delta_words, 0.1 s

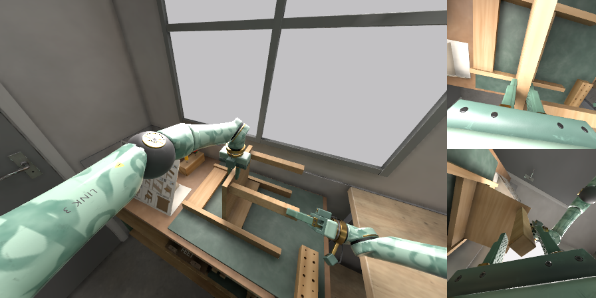R 225 474 283, -89 0 46, -29 -77 -57, 60. L 43 459 439, -1 100 0, 89 0 -46, 20. Base. Head 3 36. Camera 734, 0 59 80, 100 0 0

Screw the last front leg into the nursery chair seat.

R down 1 tipaway 26 tipright 14 L right 0 tipaway 0 close 20 B500500500
